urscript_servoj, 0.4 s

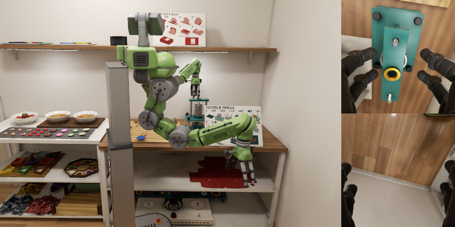R joints 37 -23 73 68 108 162 -19, 379 -423 926, 0 0 -100, 0 100 0, 126, tips 18 -74 147, 18 74 147, -18 74 147, -18 -74 147. L joints 32 37 64 14 117 153 -18, 553 487 1084, 2 -1 -100, 22 98 0, 60, tips 19 38 146, 18 -38 146, -18 -38 146, -18 38 146. Torso joints 719. Base. Camera -233 -1230 1522, 31 90 -30, 95 -32 1
servoj([0.6511, -0.4039, 1.2716, 1.1824, 1.8846, 2.8208, -0.3378]) # right
rq_move(0) # right
set_thumb([0.018, -0.074, 0.147]) # right
set_index([0.018, 0.074, 0.147]) # right
set_middle([-0.018, 0.074, 0.147]) # right
set_ring([-0.018, -0.074, 0.147]) # right
servoj([0.5576, 0.6407, 1.1239, 0.2513, 2.0346, 2.6711, -0.3204]) # left
rq_move(134) # left
set_thumb([0.019, 0.038, 0.146]) # left
set_index([0.018, -0.038, 0.146]) # left
set_middle([-0.018, -0.038, 0.146]) # left
set_ring([-0.018, 0.038, 0.146]) # left
set_torso([0.719])
set_base([0.000, 0.000, 0.0000])

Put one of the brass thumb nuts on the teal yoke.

servoj([0.6512, -0.4029, 1.2710, 1.1817, 1.8848, 2.8207, -0.3377]) # right
servoj([0.6259, 0.6692, 1.1308, 0.2415, 1.9437, 2.7662, -0.1554]) # left
rq_move(132) # left
set_index([0.018, -0.039, 0.146]) # left
set_middle([-0.018, -0.039, 0.146]) # left
set_ring([-0.018, 0.039, 0.146]) # left
set_base([0.000, 0.000, 0.0002])
